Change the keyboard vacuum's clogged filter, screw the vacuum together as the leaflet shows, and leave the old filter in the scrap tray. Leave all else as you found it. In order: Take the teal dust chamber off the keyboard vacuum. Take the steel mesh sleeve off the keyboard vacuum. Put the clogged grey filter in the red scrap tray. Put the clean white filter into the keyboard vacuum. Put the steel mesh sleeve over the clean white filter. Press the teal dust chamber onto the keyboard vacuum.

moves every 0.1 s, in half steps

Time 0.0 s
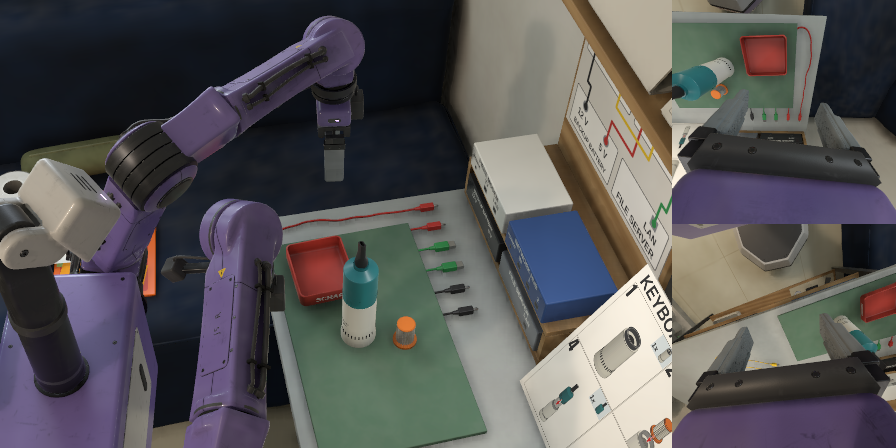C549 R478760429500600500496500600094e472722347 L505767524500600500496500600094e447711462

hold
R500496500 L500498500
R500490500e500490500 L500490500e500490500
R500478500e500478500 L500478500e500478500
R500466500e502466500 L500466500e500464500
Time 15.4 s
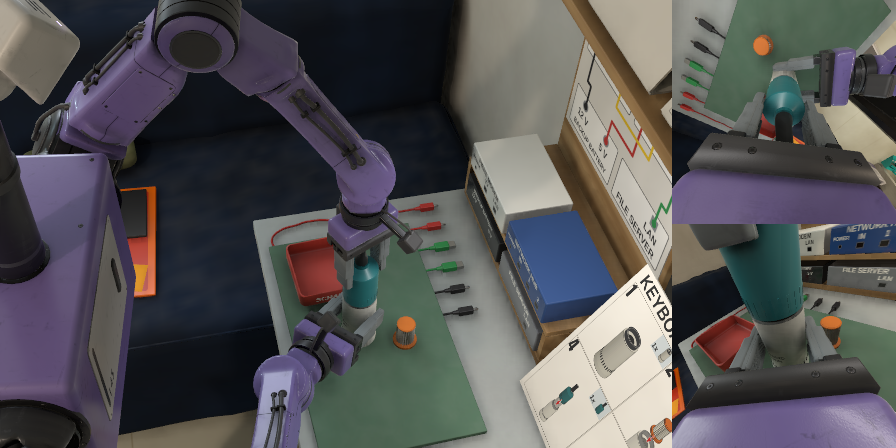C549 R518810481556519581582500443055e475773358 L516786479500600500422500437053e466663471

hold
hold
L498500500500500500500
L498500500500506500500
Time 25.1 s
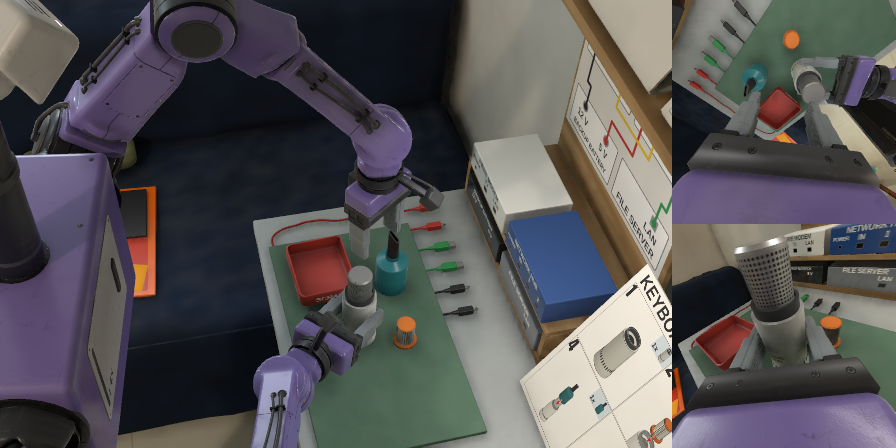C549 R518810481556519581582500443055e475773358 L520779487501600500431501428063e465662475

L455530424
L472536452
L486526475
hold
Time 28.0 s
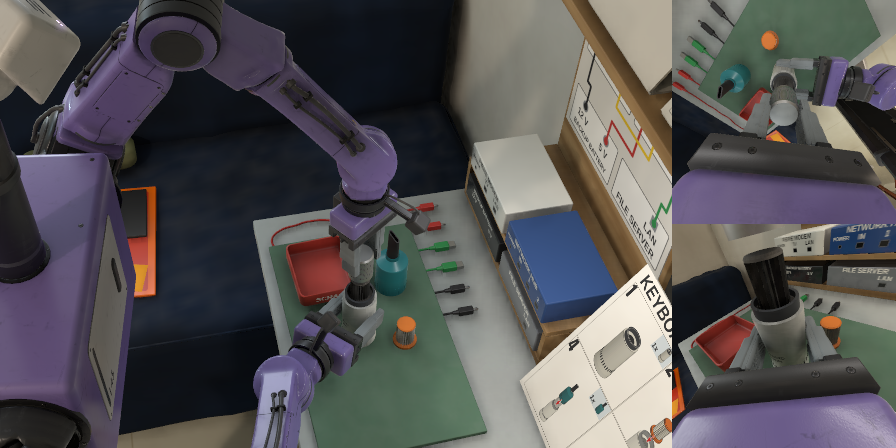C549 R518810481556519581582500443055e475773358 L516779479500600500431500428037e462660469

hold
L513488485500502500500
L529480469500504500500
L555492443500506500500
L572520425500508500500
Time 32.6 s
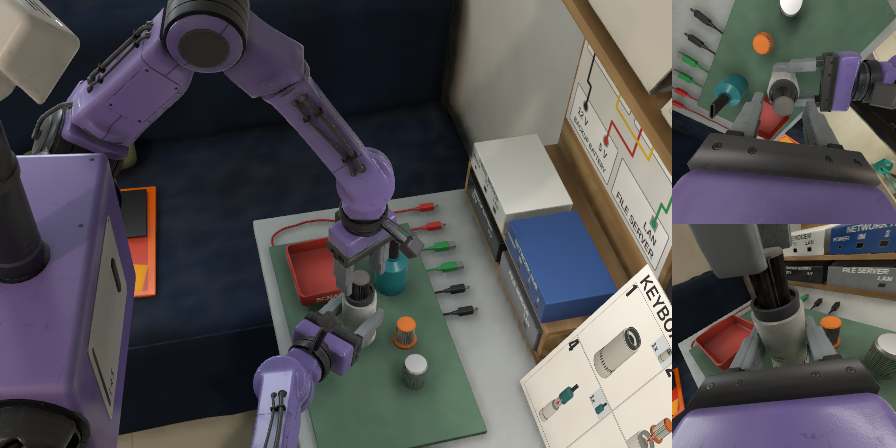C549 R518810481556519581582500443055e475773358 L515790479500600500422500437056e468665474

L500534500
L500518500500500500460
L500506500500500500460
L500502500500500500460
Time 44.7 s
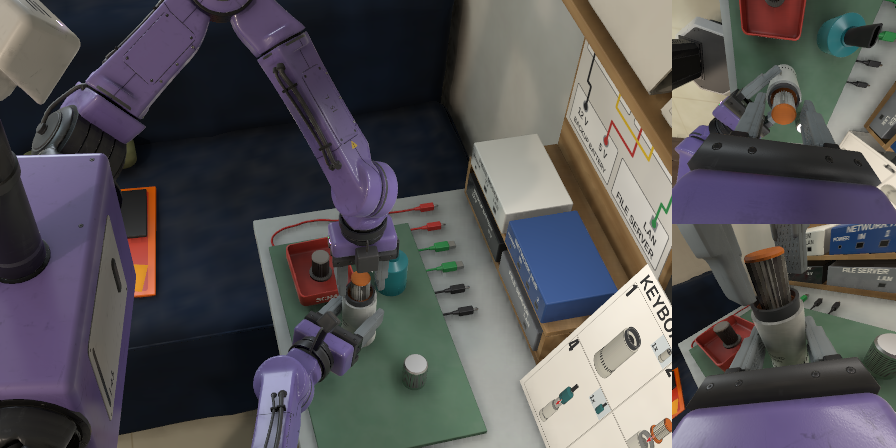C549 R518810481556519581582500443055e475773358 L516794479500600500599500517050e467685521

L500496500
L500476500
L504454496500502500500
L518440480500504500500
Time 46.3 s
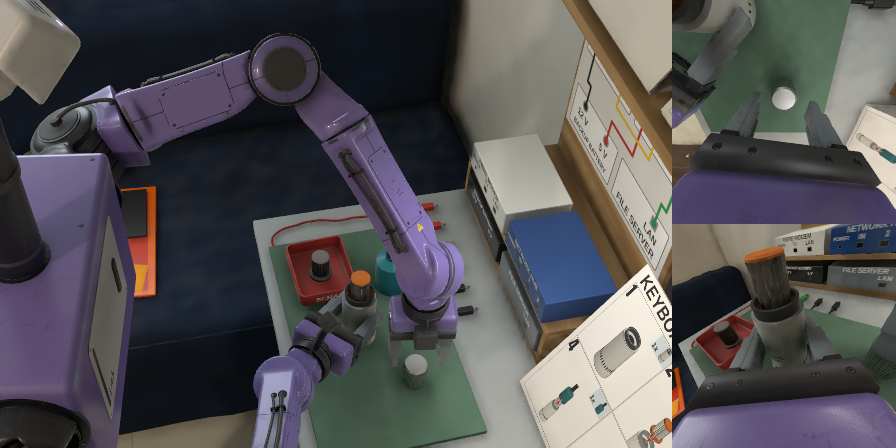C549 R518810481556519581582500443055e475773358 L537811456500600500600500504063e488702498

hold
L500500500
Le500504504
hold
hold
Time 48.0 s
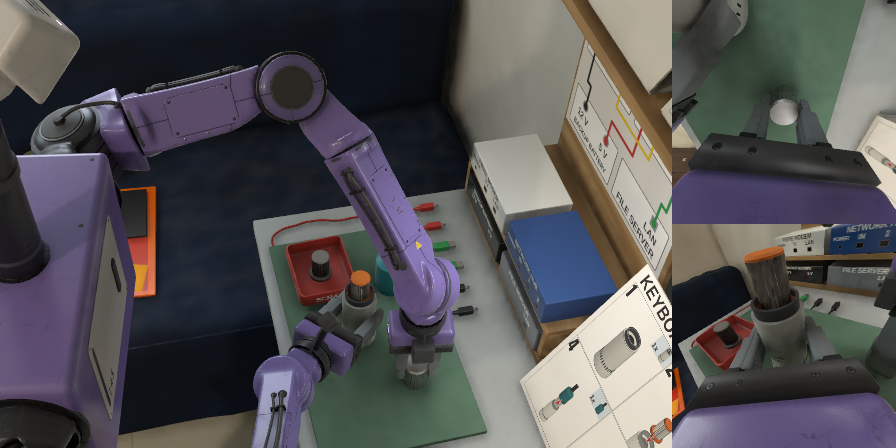C549 R518810481556519581582500443055e475773358 L537820456500600500600500504038e490708496

L498438502e486460519
L493400507e475436532
L485374513e462420542
L476358524e448410551
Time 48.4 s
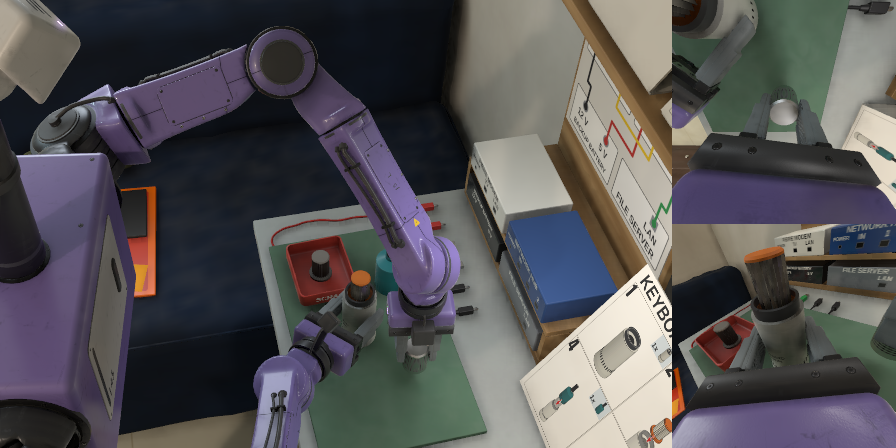C549 R518810481556519581582500443055e475773358 L536806457501600500600499504038e487699500

L463358535e437410558
L447368553e422414569
L432384568e411428580
L421412581e403446587
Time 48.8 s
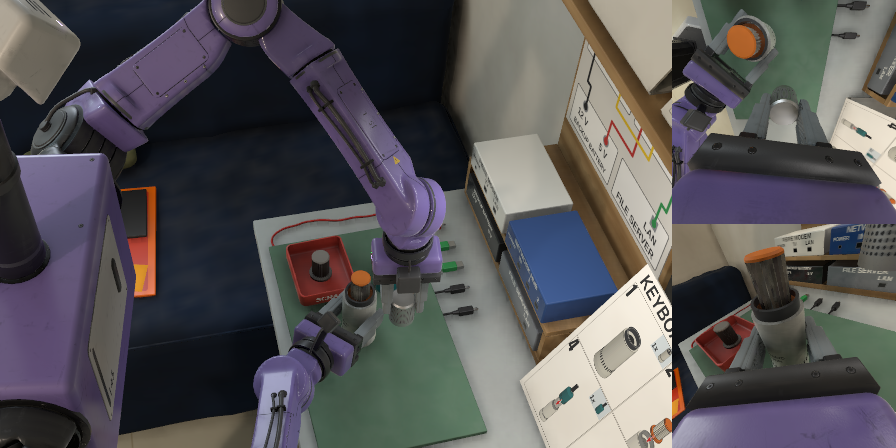C549 R518810481556519581582500443055e475773358 L529784465501600500600499504038e475684511

L415442586e405468587
L428482571
L446508551
L468518529
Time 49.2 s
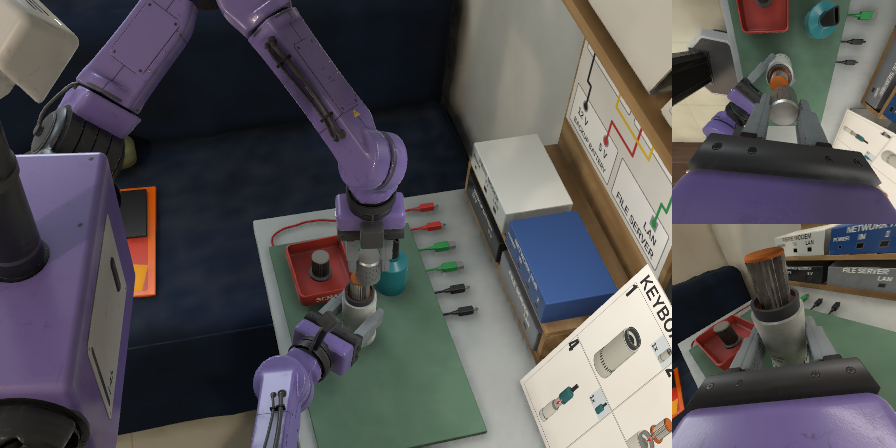C549 R518810481556519581582500443055e475773358 L517778477501600500600499504037e461680524

hold
hold
hold
hold
hold
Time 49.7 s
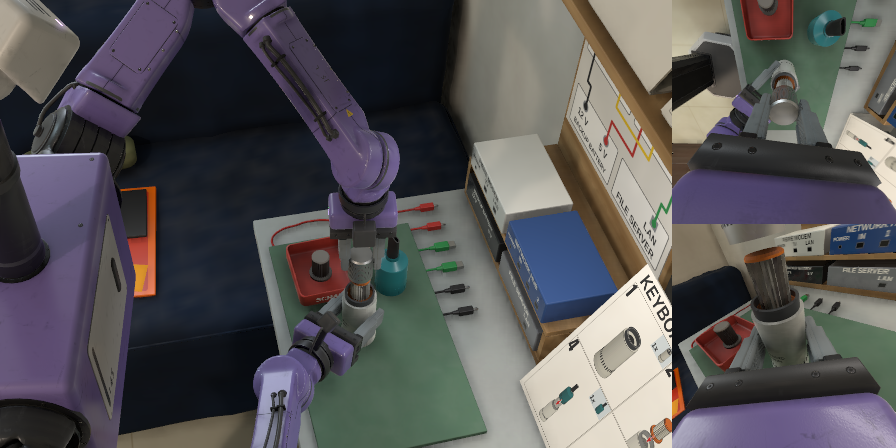C549 R518810481556519581582500443055e475773358 L515780479500600500600500504038e460681525

L500506500500502500500
L502510502500506500500
L502514502500516500500
L500514502500526500500
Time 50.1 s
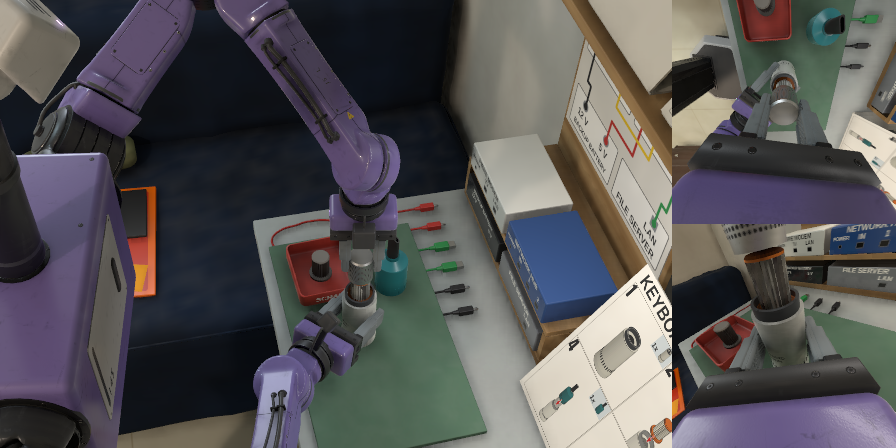C549 R518810481556519581582500443055e475773358 L515781479500600500600500499038e461682525

L500516500500530500500
L500520500500532500500
L498534500500528500500
L500544500500526498500
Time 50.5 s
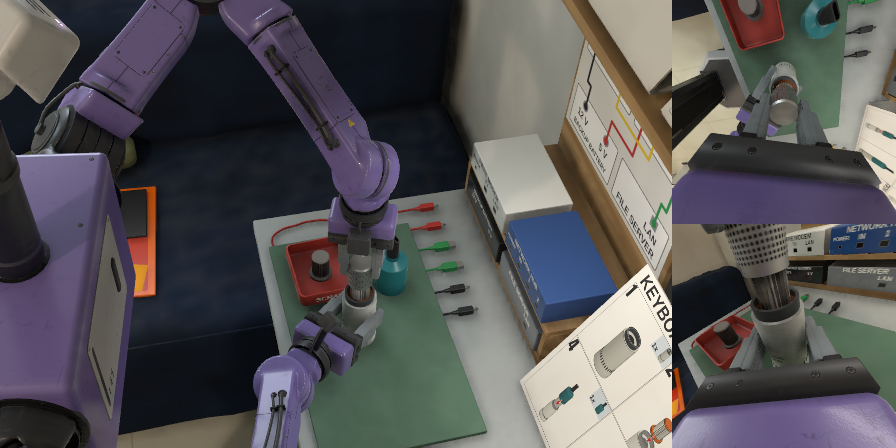C549 R518810481556519581582500443055e475773358 L515785479500600500598500481038e462684526

L500542500500532498500e515532509
L500530500500544500500
L500518500500558500500
L500514500500566500500
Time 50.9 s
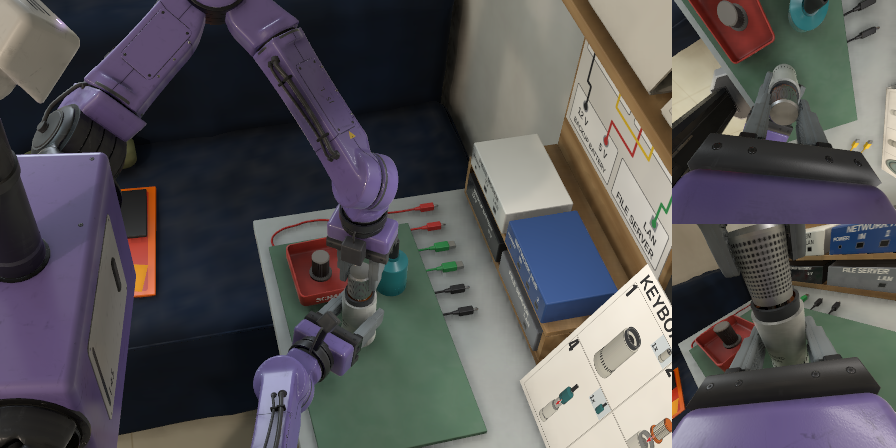C549 R518810481556519581582500443055e475773358 L515790479500600500590500456038e464689527

L500512498500560500500
L500512500500550500500
L500508500500532500500
hold
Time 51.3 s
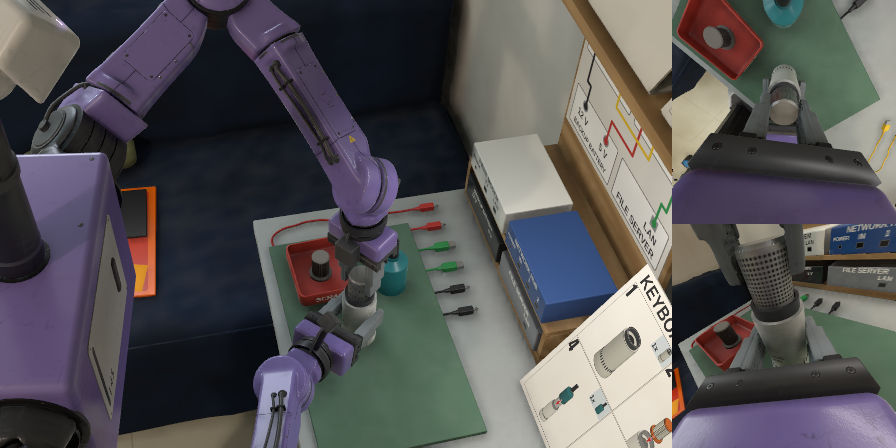C549 R518810481556519581582500443055e475773358 L516792479500600500575500434038e465692528

hold
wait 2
L498502500500500500519
hold
hold
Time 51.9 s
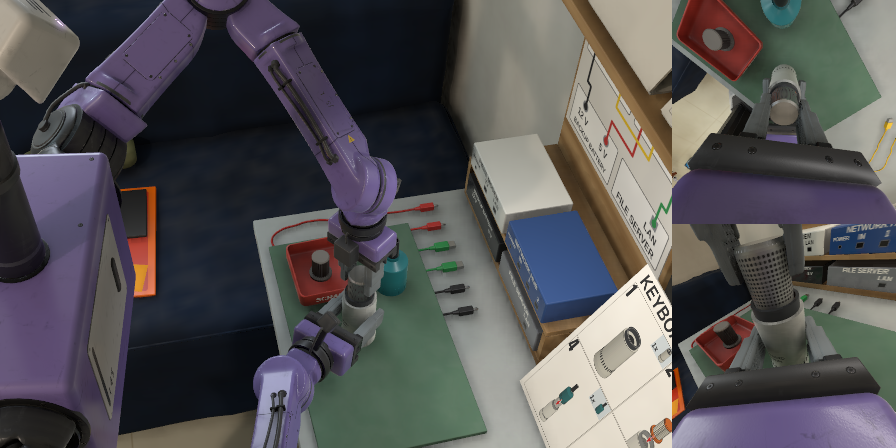C549 R518810481556519581582500443055e475773358 L515792479501600500574500433038e465692529

L500502500
hold
hold
hold
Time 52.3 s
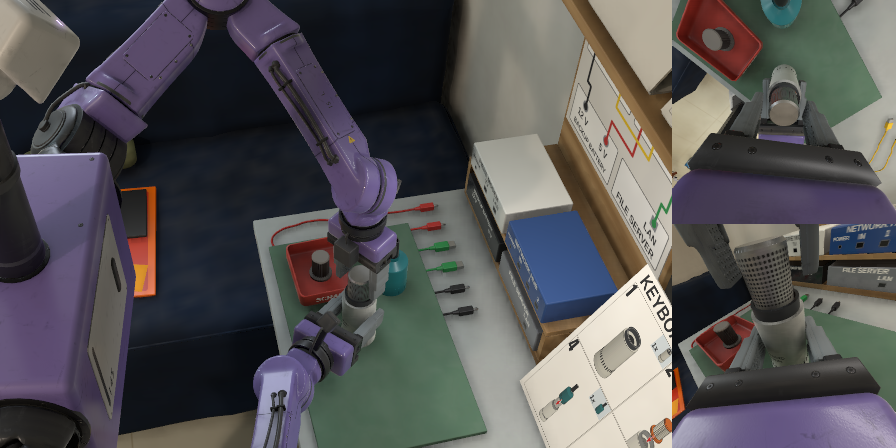C549 R518810481556519581582500443055e475773358 L515792479500600500574500433057e465692529

hold
L500496500
L500480500
L502462504e483492510
L512452519
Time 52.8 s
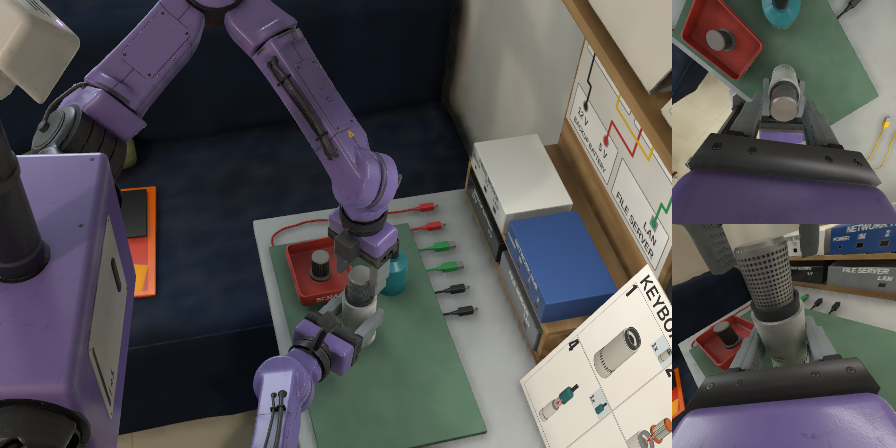C549 R518810481556519581582500443055e475773358 L516789479500600500575500433057e464691529

L524454542500500500512
L540466571
L555484596500500500511
L560504605
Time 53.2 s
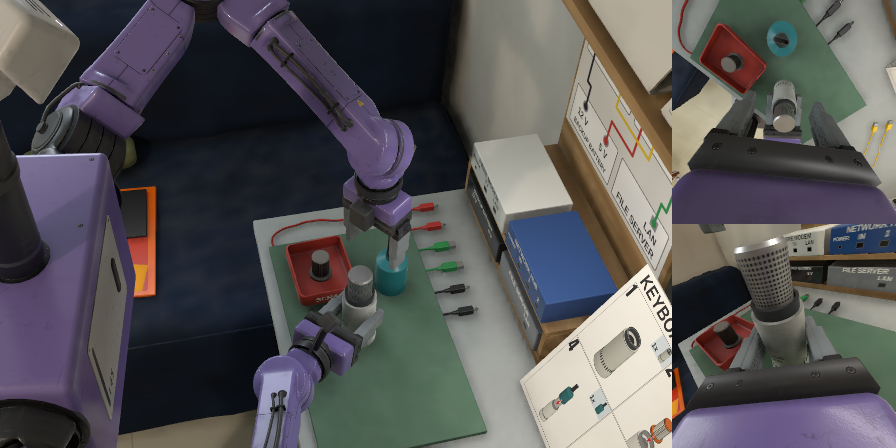C549 R518810481556519581582500443055e475773358 L522784491501600500574500433076e459692533

L557520603
L545532580e507534509
L531536555
L517528531
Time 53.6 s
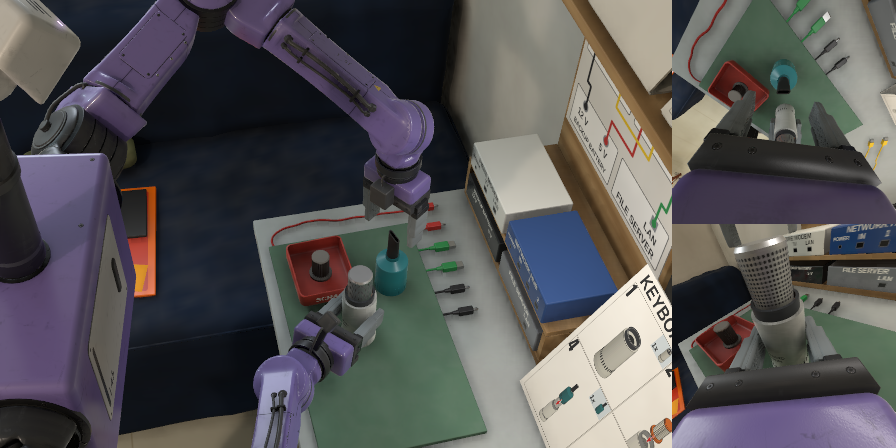C549 R518810481556519581582500443055e475773358 L530789504500600500574500433076e460697535

hold
hold
hold
hold
L500522500
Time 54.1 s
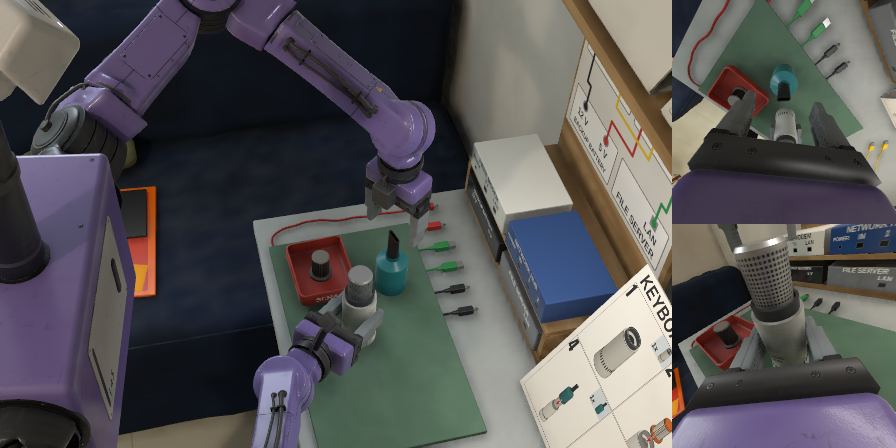C549 R518810481556519581582500443055e475773358 L530790505501600500574500433076e460698535

L500544500
L500564500
L502572498
L500576500500500500500
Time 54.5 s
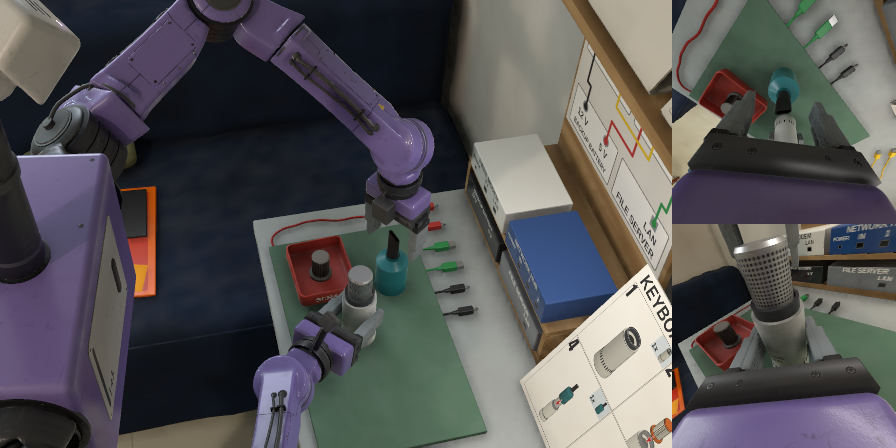C549 R518810481556519581582500443055e475773358 L530800505500600500575500433076e463701533

L500576500
L500572500e523538492
L500564500e519532492
L500544500e514524495
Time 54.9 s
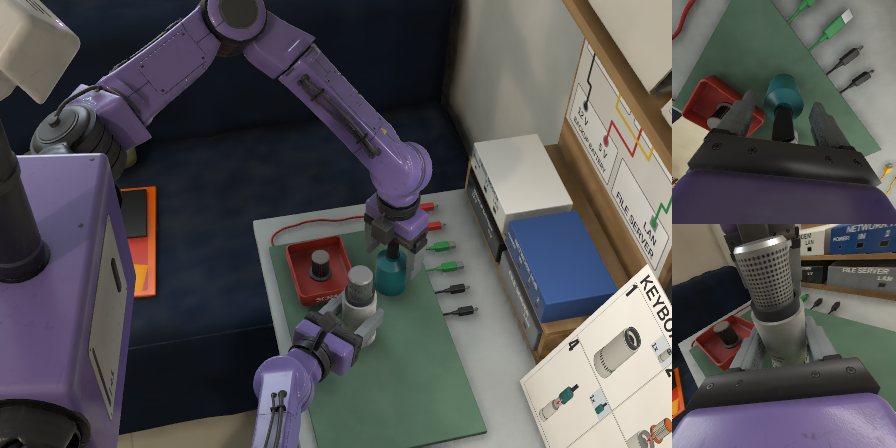C549 R518810481556519581582500443055e475773358 L530812505500600500575500433076e468707532

L500524500500500500460
L500508498500500500460
L498502500500500500460
L500500500500500500490
L500496500500496500490
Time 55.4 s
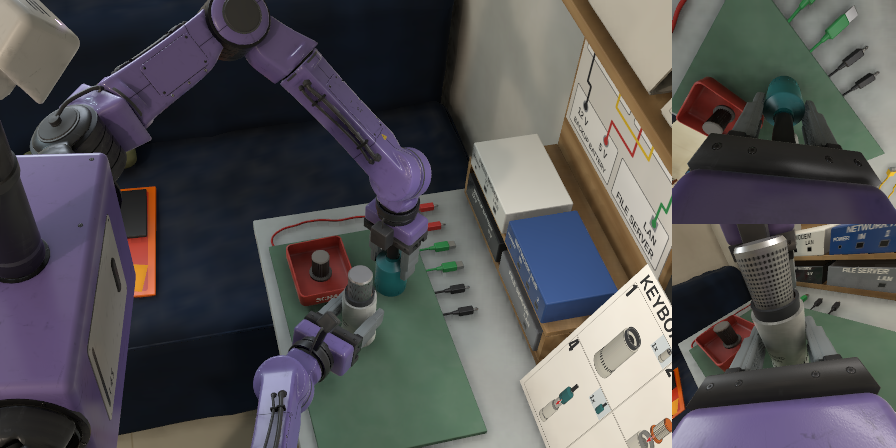C549 R518810481556519581582500443055e475773358 L530814505500600500575500433053e469708531

L500482500500482500490
L500464500500462500500
L498448498500426500500
L498440496500394500500e488450495
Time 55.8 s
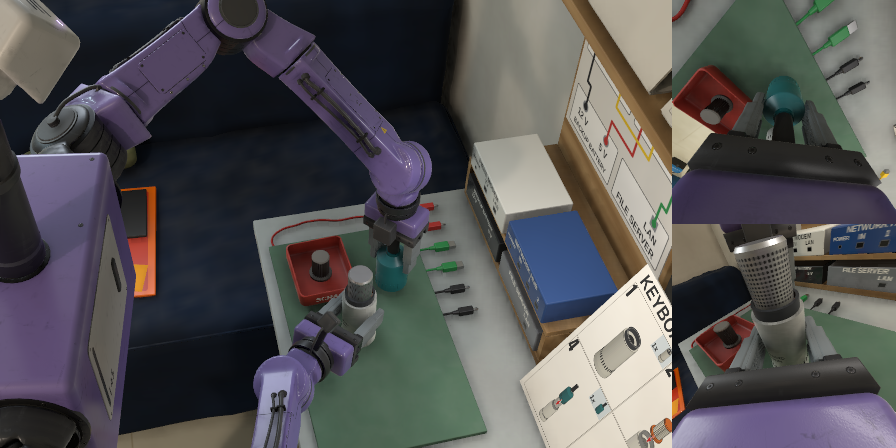C549 R518810481556519581582500443055e475773358 L530809505500600500586500449053e468705531

L497436494500372500500e491446489
L497436494500362500500e490440483
L495436492500360502500e492436477
L495436490500358502500e493432470
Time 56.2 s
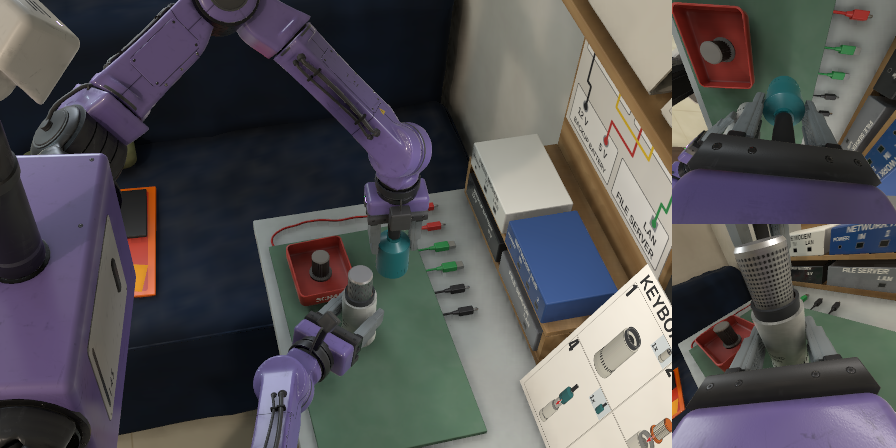C549 R518810481556519581582500443055e475773358 L530799504501600500598499521053e466695529

L493438487500358502500e493430464
L491438485500358500500
L488438483500358500500
L488438481500358500500
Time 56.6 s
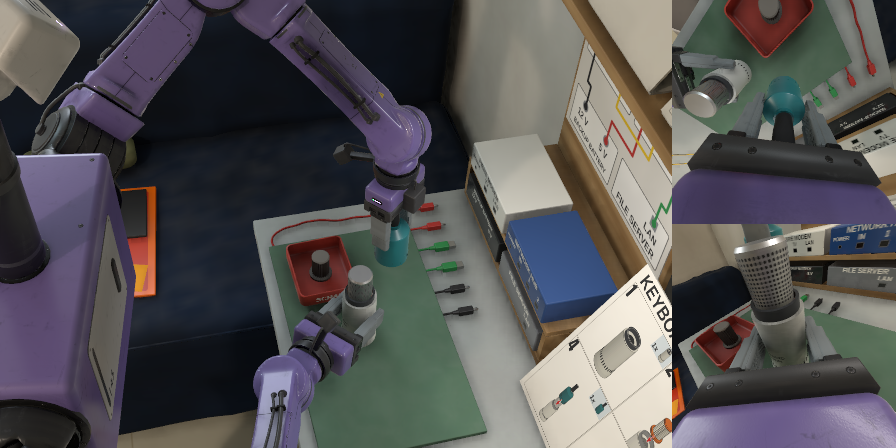C549 R518810481556519581582500443055e475773358 L528788502501600500552499585053e464683522

L488440479500358502500e489428439
L486442475500358502500
L483446471498360500500
L483448469500360500500
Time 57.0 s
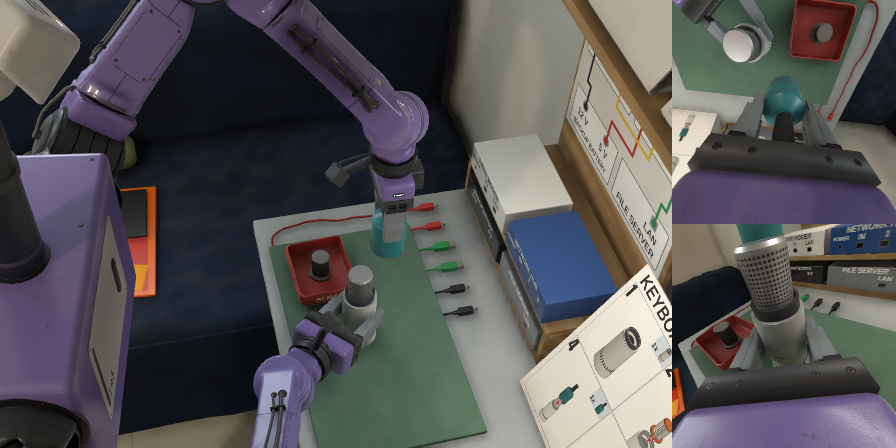C549 R518810481556519581582500443055e475773358 L526779498500600500474500597053e462671511

L481450466500360500500e482440415
L479454462500358500500e480446411
L476458458500358500500e478452410
L474464456500358500500
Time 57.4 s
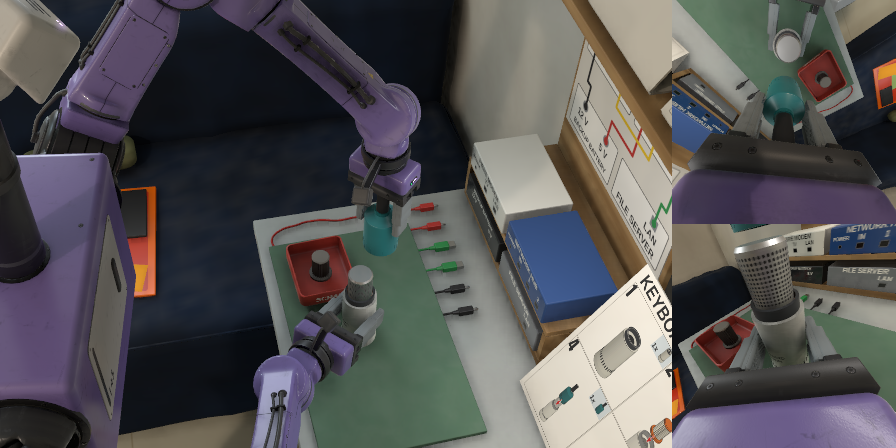C549 R518810481556519581582500443055e475773358 L523771492500600500412500548053e459661497

L472472452500360500500
L471482450500360500500
L471496450500360500500
L474512454500362500500
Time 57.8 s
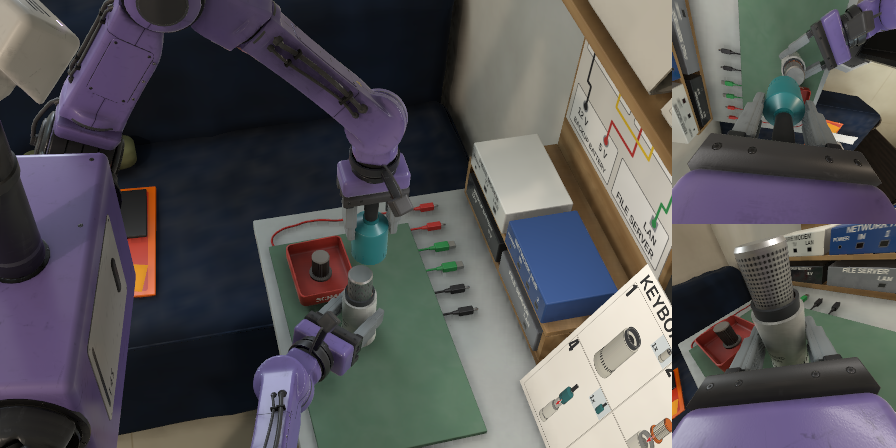C549 R518810481556519581582500443055e475773358 L518768484500600501405500470053e456656479

L481524466498378500500
L488528479500402498500e509510447
L493522491500438500500e508508473
L498512496500468500500e505504488
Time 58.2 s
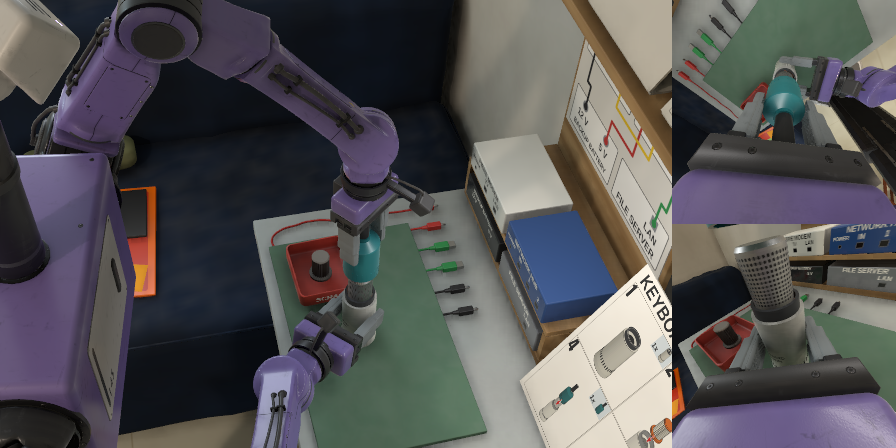C549 R518810481556519581582500443055e475773358 L516772479500600500438500421053e457657468

hold
hold
hold
hold
L500516498
